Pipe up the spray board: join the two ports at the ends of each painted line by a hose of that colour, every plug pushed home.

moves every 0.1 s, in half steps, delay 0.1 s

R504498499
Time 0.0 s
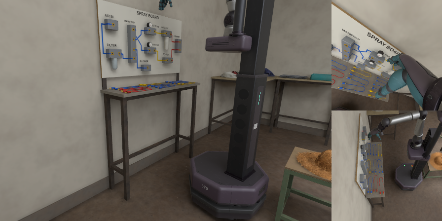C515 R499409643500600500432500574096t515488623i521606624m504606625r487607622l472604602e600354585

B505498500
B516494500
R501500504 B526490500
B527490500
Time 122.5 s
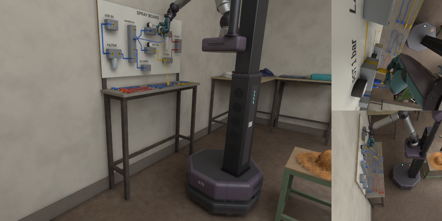C515 R482449659418538457535593514000t515543602i519554608m507545562r490543556l478542551e578365624

R481492530
hold
hold
hold
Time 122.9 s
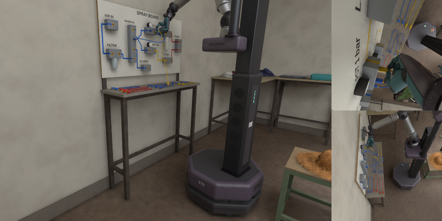C515 R481449659418538457535593514000t516545601i519555609m507545562r490543556l478542551e577366625

hold
R491494524t504512494
R496496512501500502500t504509496i505481486m500500501r500500501
R501498502t503499501i502493493m500499505r500499504l501498502
R502498499t501488505i499506498m499499509r500498508l500499504
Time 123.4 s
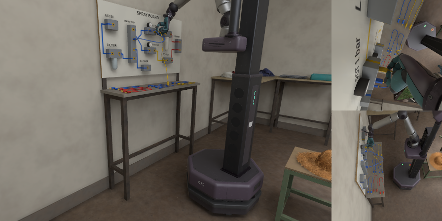C515 R481449659418538457535593514000t516545601i519554609m507545563r490543556l478542551e577366625

R502498499500498500500t501485506i499510499m499500507r500498507l501498507
Rt501484506i499511500m500500504l500499505
R505498502500498500500t500493501i499507499m500500504r500500502l500499504
R512502498507496508500t500499499i500503499m500500505r500500502
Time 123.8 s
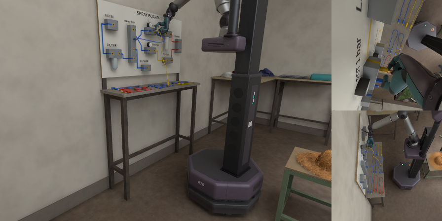C515 R481449659418537457535593514008t518530607i518564608m506544570r490540564l479539558e577365624

R518504496513494514500i500499500m500500506
R525506493518492521500m500500505
R526506495518490521500
R522506497514492516500i500499500
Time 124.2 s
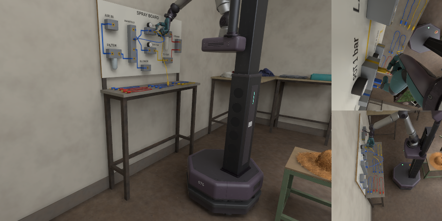C515 R482449659417535457529594519010t518529606i518566608m506543576r490540566l478539560e580364623

Ri500499500m500500499
R506500498m500500498
hold
Rm500500498
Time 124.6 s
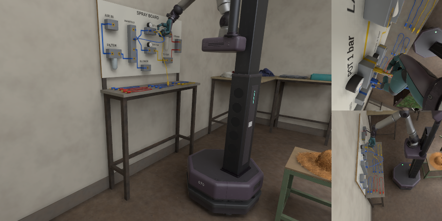C515 R485450658416532456522594526010t518529606i518565608m506543577r490540566l478539560e583363623

hold
Rt500505500i501495500
hold
Ri501495500
Ri500495500
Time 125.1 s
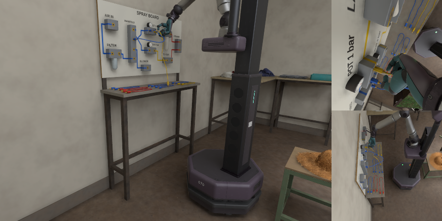C515 R485450658416532456522594526004t518533606i518561608m506543575r490540566l478539560e583363622

Rt500501500i500495500
Rt500502500i500495500
Rt500503500i501495500
Rt500503500i501495500
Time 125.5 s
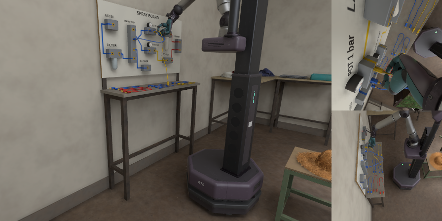C515 R485450658416532456522594526000t518535606i519555608m506543574r490540566l478539560e583363623

Rt500503500i501495499
Rt500504499i501495498
Rt500505499i500499499
Rt500502499i500497498
Rt501505497i501493496m500500498r500500498l501500499
Rt501508495i502490494m500500497r500500497l501500497
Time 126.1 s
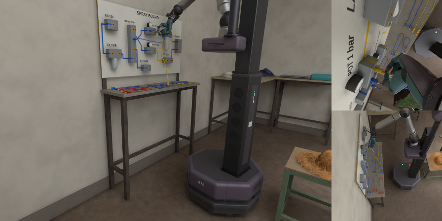C515 R485450658416531456522594526000t518538607i519554609m506543574r490540566l478539560e583363623

Rt501510494i502489493m500500497
Rm500500497r500500497l501500497
Rm500500497r500500497
Rm500500497l501501498
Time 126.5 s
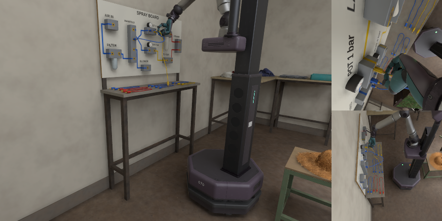C515 R485450658416531456522594526000t518538607i519552608m506543571r490540563l479539556e583363623

Rm500500497r500500497l500500498
Rm500500497l500500498
Rm500500497r500501497l500500498
Rt501512493i502488492m500500497l500501498
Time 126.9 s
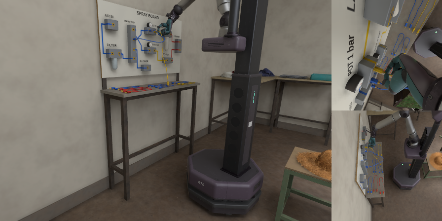C515 R485450658416531456522594526000t518538607i519552608m507543567r490540559l479539554e583363623

R501498502494504494500t502518488i504483487m500501498
R499496503489506487500t503521486i505480485m500501498r499501499l500501499
R494496506485510482500l500501499
R491494510483510481500m500501499r500501499
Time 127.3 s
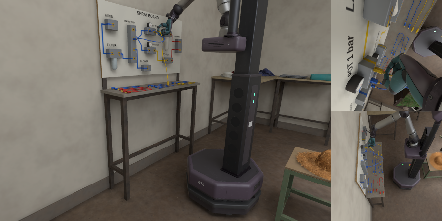C515 R484450658416533456524594523000t518538606i519551608m507544564r490541557l479540552e582363623

R487494513487508486500t503521485r500501499l500501499
R487494517
R484496520t503521486r500501499
R481496524
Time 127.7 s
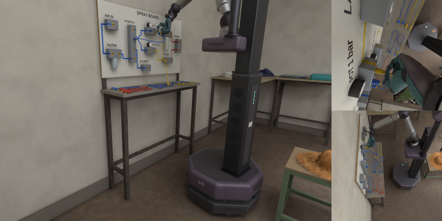C515 R484449658418537457534593515000t517540605i519550607m507545563r490542556l478542551e579365624

R478496529
R475496532
R475496532
R475496532
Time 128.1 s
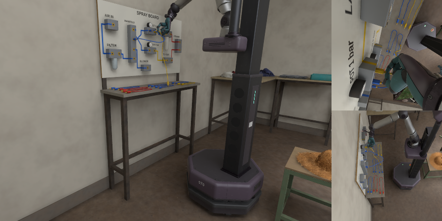C515 R484449658418537457535593514000t517541605i519551607m507545563r490543556l478542551e578366625

hold
hold
R488498515503500501500t504518488
R499498503501500502500t503511493i503488492m500500502r500499502l500499501
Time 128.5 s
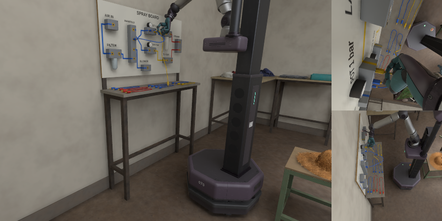C515 R484449659418537457535593513000t516541605i519551607m507545563r490543556l478542551e577366625

R502498499t502498498i500503498m500499503r500499504l501499503
R502498499t501488501i498514501m500499509r500497507l501498507
R503498503500498500500t501486502i498516501m500499506r500498508l500499505
R508496504t501487503i498513501r500499505
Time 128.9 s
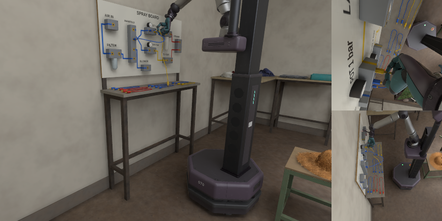C515 R483449659417537458535593513000t517537604i519557606m507544567r490541560l479540554e579365624

R516492503t500495501i499504500m499500504l500500502
R522488507r500500501
R531484510t500501499i500498500m500500503
R540484512l500500501
